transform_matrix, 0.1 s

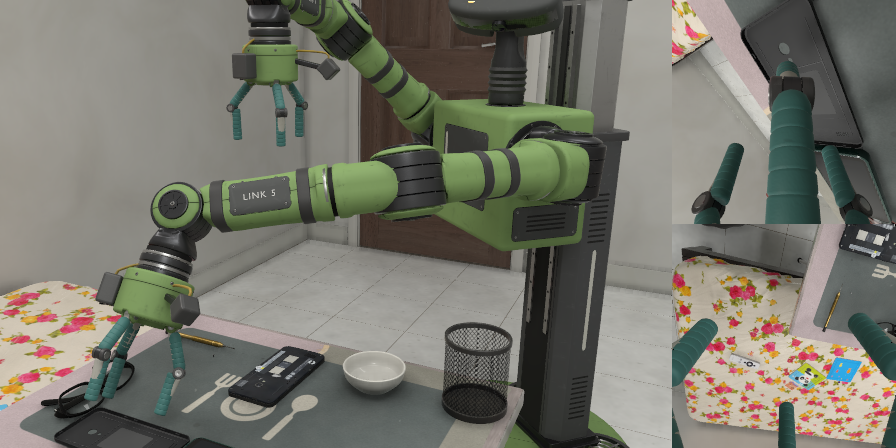R 476 23 298, 0 0 -100, 0 100 0, 102. L 722 311 54, 39 40 -83, -58 -59 -56, 80. Camera 683 1008 446, -29 -92 -27, -95 30 0
right matrix: -1.000 -0.001 0.000 0.476 -0.001 1.000 0.000 0.023 0.000 0.000 -1.000 0.298; gripper: 0.102
left matrix: 0.714 -0.581 0.391 0.722 -0.700 -0.590 0.402 0.311 -0.003 -0.560 -0.828 0.054; gripper: 0.080

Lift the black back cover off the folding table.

right matrix: -1.000 -0.001 0.000 0.476 -0.001 1.000 -0.001 0.023 0.000 -0.001 -1.000 0.298
left matrix: 0.714 -0.581 0.391 0.724 -0.700 -0.590 0.402 0.310 -0.003 -0.561 -0.828 0.034
